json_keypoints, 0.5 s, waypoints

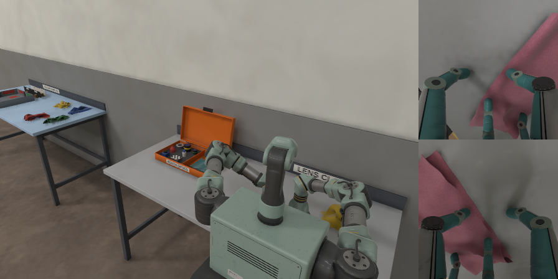R 540 71 15, -1 0 -100, -25 -97 0, 73, tips 0 -45 146, 39 22 147, -39 22 146. L 432 170 15, 1 0 -100, 95 31 1, 74, tips 0 45 147, 39 -22 146, -39 -22 146. Base. Camera -547 -220 966, 72 54 -43, 60 -80 1
{"right": {"points": [540.6, 70.1, 135.4, 551.5, 115.9, 15.6, 528.4, 25.4, 15.3], "thumb": [0.0, -44.6, 146.5], "index": [38.9, 22.4, 146.6], "middle": [-38.8, 22.1, 146.3]}, "left": {"points": [431.1, 169.9, 135.0, 476.6, 183.9, 15.3, 387.4, 155.2, 14.7], "thumb": [0.0, 45.0, 146.7], "index": [39.2, -22.4, 146.4], "middle": [-38.6, -22.0, 146.1]}, "base": [0.0, 0.0, 0.000]}

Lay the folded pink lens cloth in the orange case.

{"right": {"points": [540.9, 70.3, 134.1, 551.7, 116.3, 14.2, 528.5, 25.4, 13.9], "thumb": [0.0, -44.8, 146.5], "index": [39.2, 22.5, 146.7], "middle": [-39.7, 23.1, 147.3]}, "left": {"points": [432.8, 168.6, 131.5, 456.5, 175.5, 11.6, 411.2, 160.9, 11.3], "thumb": [0.0, 24.4, 142.4], "index": [14.4, -8.5, 140.1], "middle": [-14.8, -8.5, 139.7]}, "base": [0.0, -0.2, 0.000]}
